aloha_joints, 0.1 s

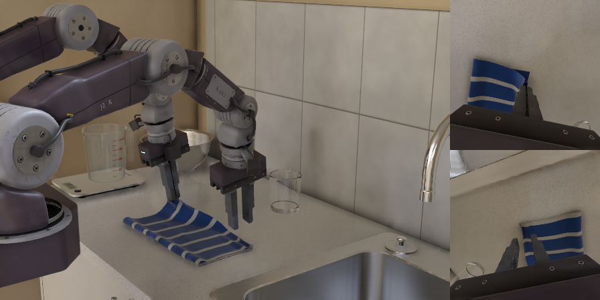R joints -18 69 54 9 45 -77, 594 14 68, 18 17 -97, -98 2 -18, 27. L joints 8 60 75 1 35 -95, 572 257 61, 18 1 -98, 98 6 18, 2. Torso joints 801. Camera -185 -1023 575, 56 79 -26, 81 -58 0
[0.141, 1.045, 1.304, 0.024, 0.607, -1.665, 0.02, -0.313, 1.203, 0.935, 0.151, 0.782, -1.347, 0.25, 0.801]

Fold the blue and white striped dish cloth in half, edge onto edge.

[0.109, 0.891, 1.506, 0.016, 0.567, -1.627, 0.00, -0.313, 1.204, 0.933, 0.151, 0.782, -1.347, 0.25, 0.801]
